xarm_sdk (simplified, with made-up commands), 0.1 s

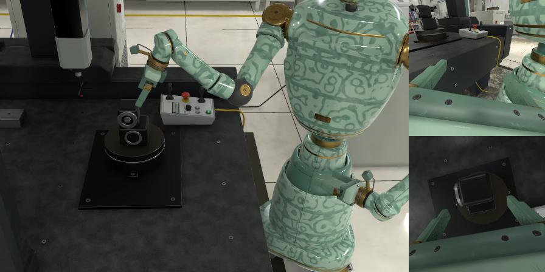R 493 -547 285, 24 -38 -89, -85 -52 -1, 110. L 316 92 62, -27 -96 -7, -92 28 -27, 110. Camera 1576 292 1093, -71 -39 -58, -49 87 3
right.set_servo_cartesian([492.9, -547.2, 285.0, -179.6, -26.8, -58.8])
right.set_gripper_position(850)
left.set_servo_cartesian([315.7, 92.0, 61.5, -104.4, -73.8, 178.2])
left.set_gripper_position(850)

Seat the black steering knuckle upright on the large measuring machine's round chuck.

right.set_servo_cartesian([488.3, -539.4, 312.3, -179.8, -26.5, -58.8])
left.set_servo_cartesian([315.7, 92.0, 61.7, -104.5, -73.7, 178.3])
